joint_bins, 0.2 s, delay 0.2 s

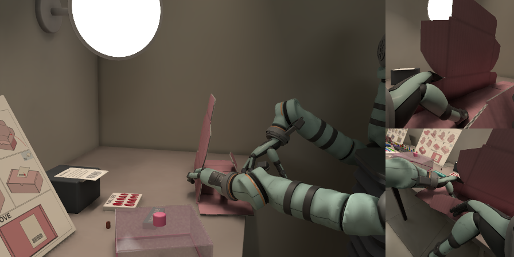R joints 7 3 -9 121 57 -106 51, 388 -88 820, -20 42 -88, 97 19 -13, 81, tips 13 -11 103, 18 89 104, 3 89 106. L joints 25 5 -28 76 46 -15 21, 538 -61 804, 25 -79 -56, -92 0 -40, 59, tips 17 -5 105, 18 -76 105, 3 -77 105. Torso joints 249. Base. Camera 424 884 1120, 16 -97 -17, -99 -17 3

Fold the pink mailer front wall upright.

129 156 129 127 159 156 107 255 128 128 128 128 128 128 128 128 128 129 128 128 128 128 128 128 253 126 131 127 128 127 128 128 127 128 128 128 128 128
